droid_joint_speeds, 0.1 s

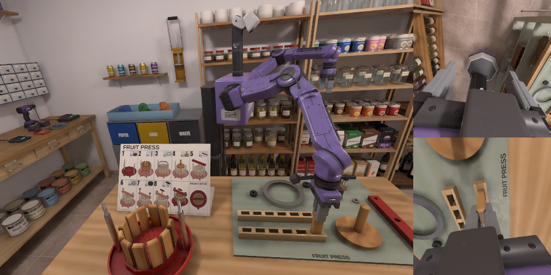R joints 114 14 -49 79 68 -63 -69, 439 -600 116, 0 0 -100, 24 -97 0, 13. L joints 130 38 60 85 -24 -110 87, 544 215 368, 0 0 -100, 22 -98 0, 94. Torso joints 837. Base. Camera 291 -1161 625, -34 85 -40, 94 34 -7

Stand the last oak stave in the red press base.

[0.30, -0.19, -0.26, 0.28, 0.06, -0.23, 0.06, 1.00, 0.01, 0.01, 0.00, 0.00, 0.01, -0.01, 0.00, 0.00, -0.006, 0.000, 0.000, 0.00]
